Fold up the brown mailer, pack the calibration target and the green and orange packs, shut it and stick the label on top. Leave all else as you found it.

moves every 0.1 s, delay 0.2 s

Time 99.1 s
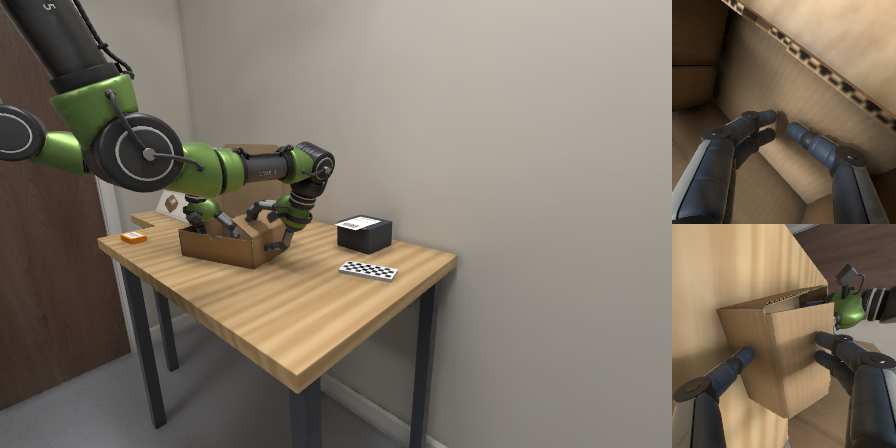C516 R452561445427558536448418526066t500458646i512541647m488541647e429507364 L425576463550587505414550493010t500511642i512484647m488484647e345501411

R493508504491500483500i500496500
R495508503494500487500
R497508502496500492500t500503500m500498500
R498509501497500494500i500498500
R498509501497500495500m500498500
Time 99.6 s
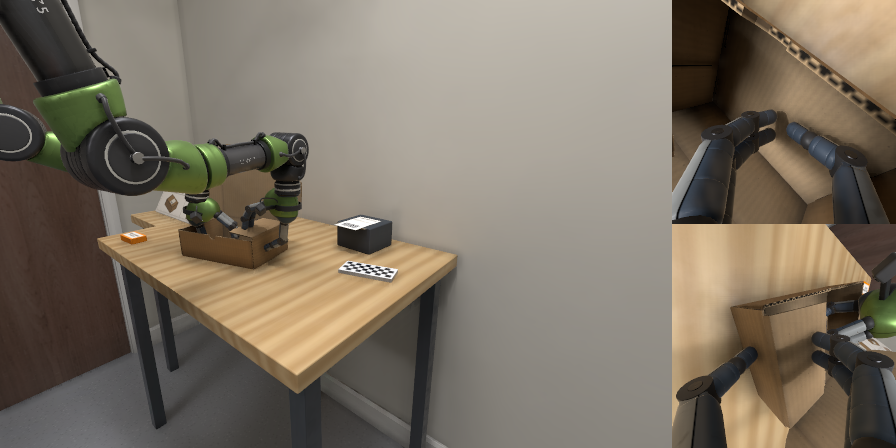C516 R451564446442576529432435533059t500462645i512538646m488538647e424508364 L425576463550587505414550493010t500511642i512484647m488484647e345500411

R499509501497500494500t500505499i500495499m500494499
R499509500497500493500
R500509500496501493500t500505500i500495500
R500509500496501492500t500504500i500495500m500495500
R501509500496500492500t500504500i500495500m500494500
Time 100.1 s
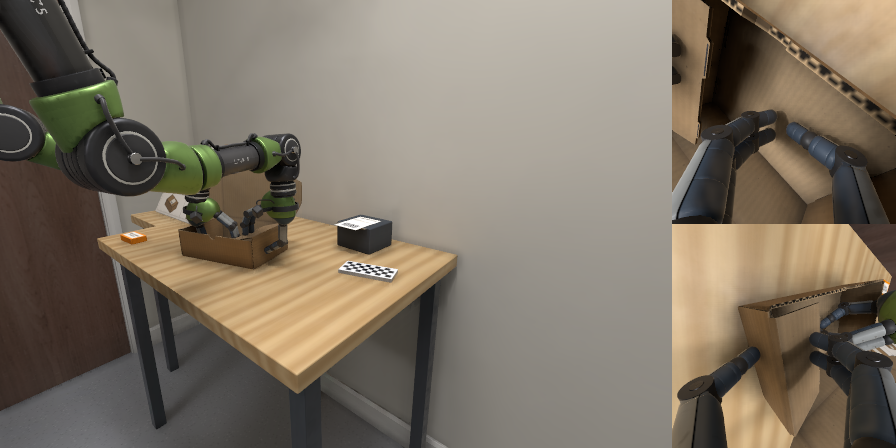C516 R451566445448582526427442536052t500466645i512535646m488535646e423508364 L425576463550587505414550493010t500511642i512484647m488484647e345501411

R501509500496500492500t500504500i500495500m500494500
R502509500496500493500t500504500i500495500m500495500
R502509499496500493500t500504500m500495500
R503509499496500492500t500504500i500496500m500495500
R503508499496500491500t500505500i500496500
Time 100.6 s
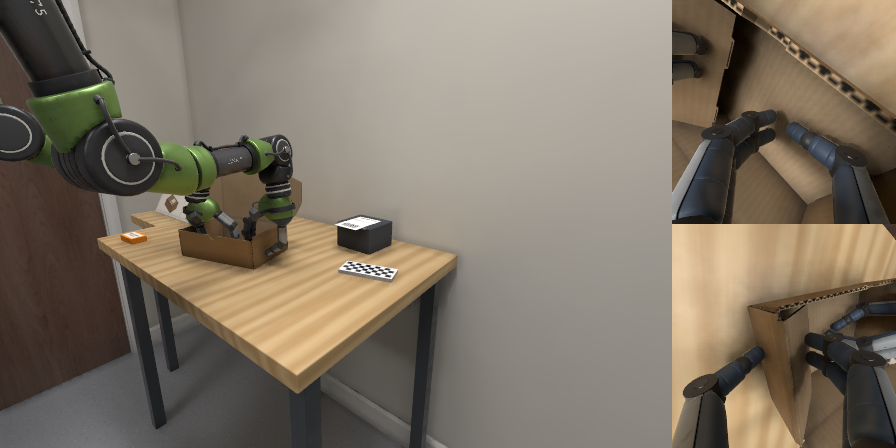C516 R452569445456587522422451538043t500471645i512530646m488530646e422508364 L425576463550587505414550493010t500511642i512484647m488484647e345501411

R503507499495500491500t500505499i500495499m500494499
R503506499494500490500t500506499i500494499m500493499
R503506499493500488500t500506499i500493499m500492499
R502506500493500486500t500506499i500493499m500493499
R502505500492500484500t500506499i500493499m500492499
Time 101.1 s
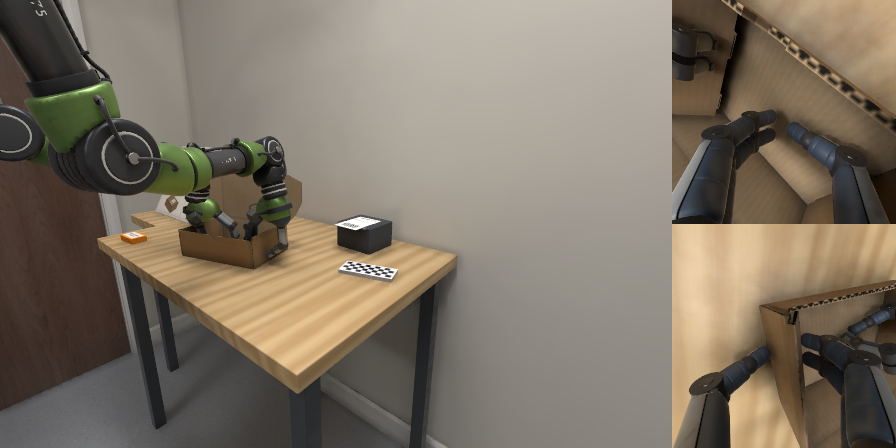C516 R453572444468593516416464541029t500479644i512525646m488525646e420508365 L425576463550587505414550493010t500511642i512484647m488484647e345501411

R502505500494500488500t500506498i500492498m500491498
R502504500496500492500t500506498i500491498m500490498
Rt500506498i500491498m500489498
Ri500491499
Rt500506499i500490499m500489498
